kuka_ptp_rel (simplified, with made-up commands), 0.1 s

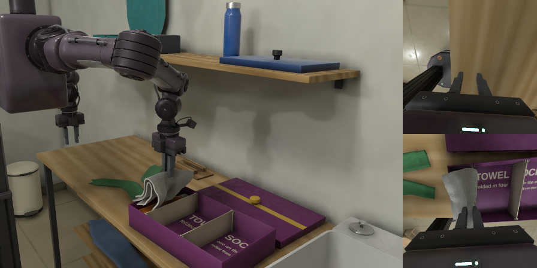R joints 107 82 -128 124 -71 -9 -55, 336 -339 173, 0 2 -100, 8 -100 -2, 12. L joints 69 84 -102 130 -64 -22 39, 277 312 121, 0 0 -100, 100 -2 0, 31. Torso joints 843. Base. Camera -269 -1209 607, 62 73 -28, 77 -64 2

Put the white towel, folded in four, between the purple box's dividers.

R: PTP_REL {A1 -1.25, A2 1.50, A3 -0.36, A4 -3.30, A5 2.05, A6 1.20, A7 -4.80}
R: GRIP(6.3)
